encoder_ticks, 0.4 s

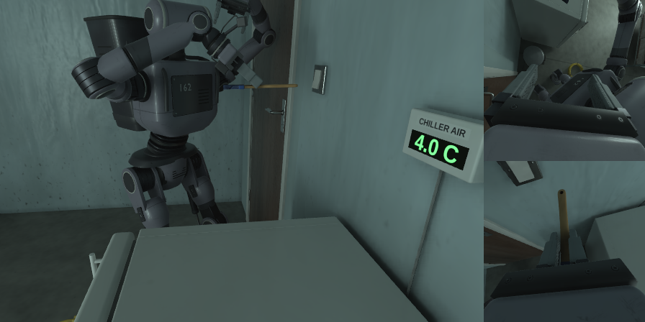R joints 102 46 -70 102 -91 69 20, 526 -134 340, 57 49 -65, 64 -76 -1, 20. L joints 140 34 -68 92 -44 93 42, 269 69 515, 19 -54 -82, -70 -66 28, 94. Torso joints 366. Camera 992 -841 405, -55 76 -34, 81 59 2
3203,2570,1254,3207,1009,2834,2280,20,3639,2432,1272,3099,1551,3110,2530,94,366

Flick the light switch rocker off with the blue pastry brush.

3166,2640,1208,3248,853,2826,2438,0,3639,2432,1272,3100,1551,3110,2530,94,366
